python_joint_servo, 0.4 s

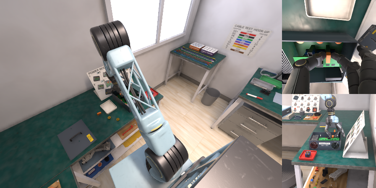R joints -5 41 -11 105 -4 28 -12, 743 -84 76, 11 -16 -98, 97 22 7, 13, tips 0 -21 175, 30 95 176, 0 15 178, -30 95 176. Torso joints 480. Camera 7 159 861, 57 -38 -73, -55 -84 0
arm.servo_j([-0.080, 0.713, -0.185, 1.830, -0.067, 0.492, -0.208])
arm.gripper.move(0.013)
arm.move_thumb(0.000, -0.021, 0.175)
arm.move_index(0.030, 0.095, 0.176)
arm.move_middle(0.000, 0.015, 0.178)
arm.move_ring(-0.030, 0.095, 0.176)
torso.move(0.480)

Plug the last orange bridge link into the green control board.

arm.servo_j([-0.080, 0.714, -0.186, 1.830, -0.067, 0.491, -0.207])
arm.gripper.move(0.032)
arm.move_thumb(0.000, -0.029, 0.175)
arm.move_index(0.030, 0.120, 0.161)
arm.move_middle(0.000, 0.026, 0.178)
arm.move_ring(-0.030, 0.119, 0.162)
